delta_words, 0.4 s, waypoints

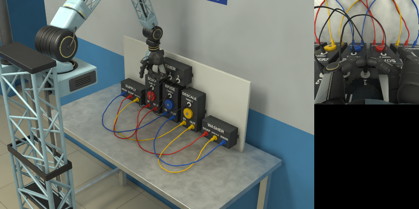R -4 1079 2268, 7 100 6, -68 1 73, 0, tips 0 -13 159, 30 94 176, 0 8 161, -30 94 177. Camera 1382, 0 48 88, 100 0 0

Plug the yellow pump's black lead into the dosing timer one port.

R right 2 up 17 away 3 tipaway 3 ccw 1 tipright 3 open 1t500522484i500500500m500466472r500501499
